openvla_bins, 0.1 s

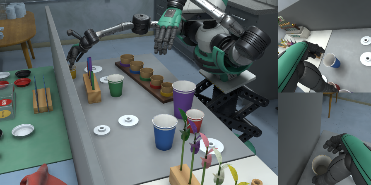R -367 -160 1605, -47 84 28, -32 -45 83, 74, tips 15 2 125, 21 91 126, 4 91 125, -12 92 122, -27 89 109. L 91 -173 1117, 0 88 47, 44 -42 79, 95, tips 15 9 124, 21 -102 125, 3 -101 125, -12 -103 122, -28 -101 104. Base. Camera 1495, 0 -88 -48

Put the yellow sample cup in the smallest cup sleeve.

128 134 131 128 128 128 145 128 129 128 128 126 128 128 127 128 128 126 128 127 131 128 128 128 128 128 128 128 253 128 128 128 128 128 128 128 128 128 128 128 128 128 128 128 128 128 128
